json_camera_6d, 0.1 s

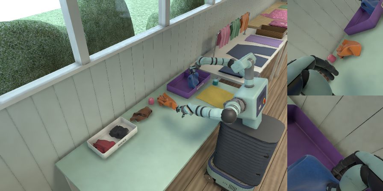R 497 -215 2177, 9 82 56, -76 -31 58, 7, tips 9 30 104, 18 48 104, 4 50 105. L 289 144 1660, -4 68 73, 42 68 -60, 48, tips 12 -9 105, 18 -70 105, 3 -70 105. Base. Camera 1267, -5 -80 -59
{"right": {"position": [0.497, -0.215, 2.177], "rotation": [-0.646, 0.479, -0.594, -0.757, -0.306, 0.577], "gripper": 0.007, "thumb": [0.009, 0.030, 0.104], "index": [0.018, 0.048, 0.104], "middle": [0.004, 0.050, 0.105]}, "left": {"position": [0.289, 0.144, 1.660], "rotation": [0.905, -0.289, 0.311, 0.423, 0.675, -0.604], "gripper": 0.048, "thumb": [0.012, -0.009, 0.105], "index": [0.018, -0.070, 0.105], "middle": [0.003, -0.070, 0.105]}, "base": [0.000, 0.000, 0.000]}

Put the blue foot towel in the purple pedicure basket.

{"right": {"position": [0.486, -0.215, 2.187], "rotation": [-0.646, 0.477, -0.595, -0.759, -0.320, 0.567], "gripper": 0.000, "thumb": [0.015, 0.048, 0.097], "index": [0.017, 0.039, 0.101], "middle": [0.003, 0.044, 0.103]}, "left": {"position": [0.289, 0.144, 1.660], "rotation": [0.905, -0.289, 0.311, 0.423, 0.675, -0.604], "gripper": 0.048, "thumb": [0.012, -0.009, 0.104], "index": [0.018, -0.070, 0.105], "middle": [0.003, -0.070, 0.105]}, "base": [0.000, 0.000, 0.000]}
